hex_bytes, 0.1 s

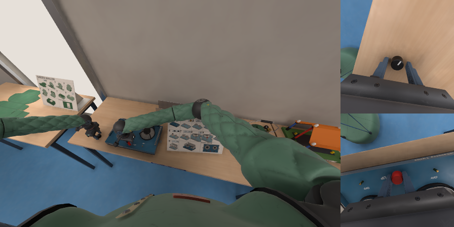R -301 796 394, 0 100 0, -98 0 18, 28. L -596 842 484, 0 100 1, -5 -1 100, 47. Base. Head -4 49. Camera 860, 0 76 66, 100 -1 0

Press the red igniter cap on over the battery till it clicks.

8007FA800800800800FCB800804801800800800917800800800800800
